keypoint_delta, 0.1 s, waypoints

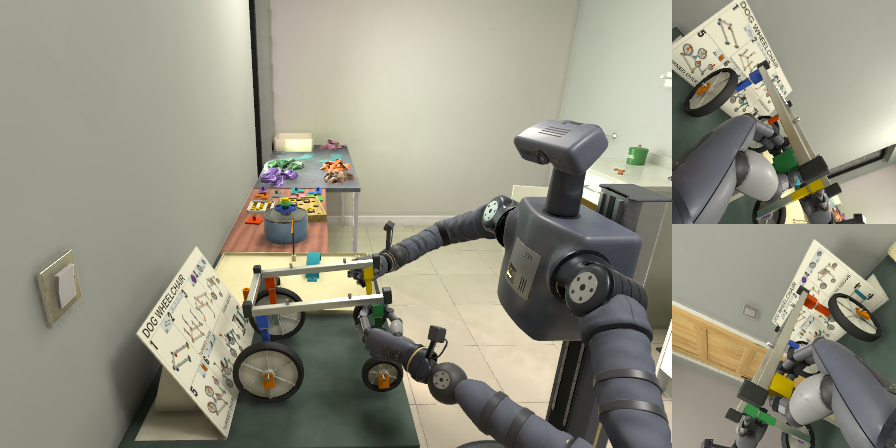R 87 508 1019, 3 -19 -98, -100 9 -4, 18, tips 16 30 124, 25 63 125, 6 62 125, -10 43 56, -22 42 51. L 96 507 839, -5 -19 98, 100 -8 4, 18, tips 14 -30 124, 23 -63 125, 5 -63 125, -10 -43 56, -22 -42 50. Base. Camera 1523, 0 35 94, 100 -1 0

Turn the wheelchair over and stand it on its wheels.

R504512501485500500514496502t499539481i496479491m499482491r500500500l501499500 L503511500487500499516496501t501463482i498521491m500518491r500500500l501502502 B500500500
